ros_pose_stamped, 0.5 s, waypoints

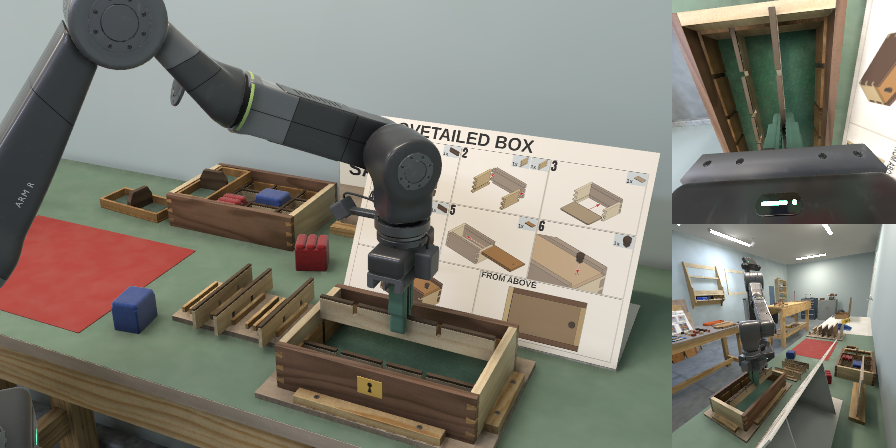R 654 -51 925, 0 0 -100, 72 70 0, 5. Base. Camera 284 -919 1504, 28 86 -42, 95 -32 -2
pose: {position: {x: 0.6537, y: -0.0514, z: 0.9251}, orientation: {x: -0.388, y: -0.922, z: 0.000, w: 0.002}}
gripper: {position: 0.0052}
base: {forward: 0.0000, left: 0.0000, turn_left: 0.000}

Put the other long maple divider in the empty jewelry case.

pose: {position: {x: 0.6526, y: -0.0519, z: 0.9217}, orientation: {x: -0.384, y: -0.923, z: 0.000, w: 0.002}}
gripper: {position: 0.0000}
base: {forward: 0.0000, left: -0.0001, turn_left: 0.000}
